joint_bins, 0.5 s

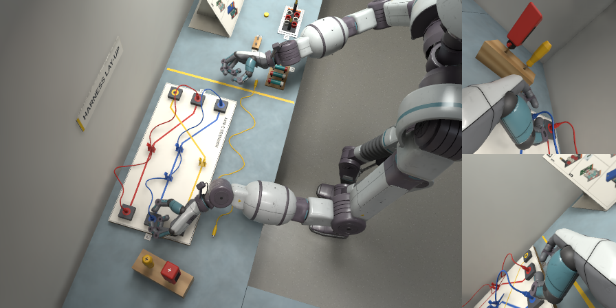R joints 26 42 -42 111 -3 -30 135, 668 -80 94, 43 85 -29, 85 -50 -20, 14, tips 24 34 133, 26 82 135, 9 54 93. L joints 20 13 8 91 -37 -44 141, 770 518 72, 97 4 -26, 9 -98 18, 13, tips 24 -34 134, 26 -82 135, 9 -54 93. Torso joints 545. Base. Camera 453 852 1495, 8 -41 -91, -96 -27 4

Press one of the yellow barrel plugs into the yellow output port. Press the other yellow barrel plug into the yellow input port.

126 142 128 148 130 109 121 29 128 128 128 128 128 128 128 128 128 111 150 120 156 156 117 100 29 128 128 128 128 128 128 128 128 128 128 128 128 128
